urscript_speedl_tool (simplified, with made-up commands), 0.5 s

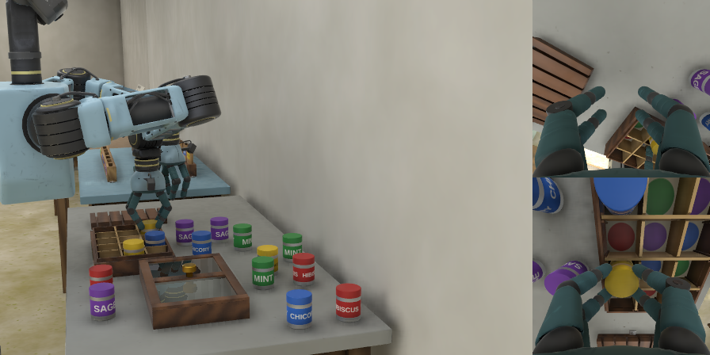R -296 435 1664, 0 100 0, -96 0 -28, 25, tips 20 -19 130, 19 22 130, -19 22 130, -19 -20 130. L -265 396 1837, 0 100 0, 72 0 -70, 42, tips 19 30 131, 19 -29 131, -19 -29 131, -19 29 131. Base. Camera 502, 0 19 98, 100 1 0

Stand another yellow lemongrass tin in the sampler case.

right: speedl(in_tool([0.004, -0.003, -0.033, 0.00, 0.00, 0.00]), a=5)
right: rq_move(175)
right: set_thumb([0.002, -0.033, 0.008])
right: set_index([0.000, 0.048, 0.013])
right: set_middle([0.000, 0.050, 0.014])
right: set_ring([0.000, -0.045, 0.013])
left: speedl(in_tool([0.000, 0.000, 0.000, 0.00, 0.00, 0.00]), a=5)
left: rq_move(158)
left: set_thumb([0.000, 0.000, 0.000])
left: set_index([0.000, 0.000, 0.000])
left: set_middle([0.000, 0.000, 0.000])
left: set_ring([0.000, 0.000, 0.000])
set_base([0.000, 0.000, 0.000])
